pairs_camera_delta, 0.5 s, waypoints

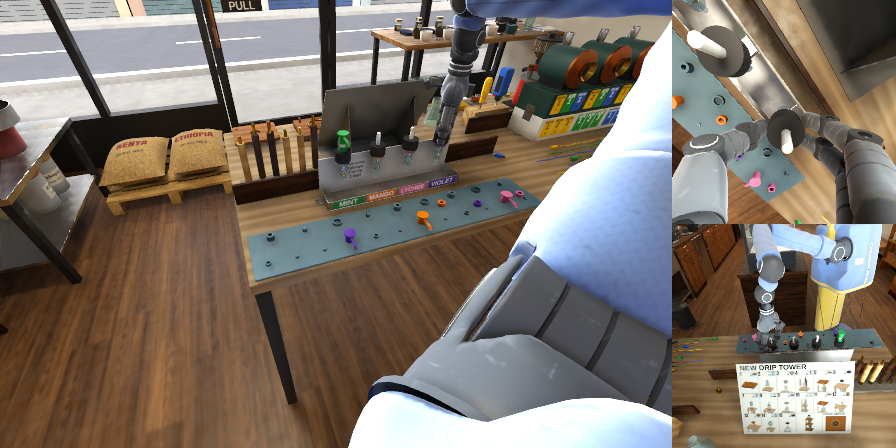R 330 -279 934, 0 72 69, 35 -65 68, 40, tips 0 -31 176, 15 31 178, -15 31 178. Base. Camera 1373, 0 -75 -66

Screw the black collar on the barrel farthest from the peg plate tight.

position x=+3 y=+0 z=+0 rotation rx=+0.4 ry=-39.3 rz=-35.0 grip=+12 thumb thumb_x=+0 thumb_y=-7 thumb_z=+0 index index_x=+0 index_y=+4 index_z=+0 middle middle_x=+0 middle_y=+5 middle_z=+0 | base forward=+0 left=+0 turn_left=+0.0
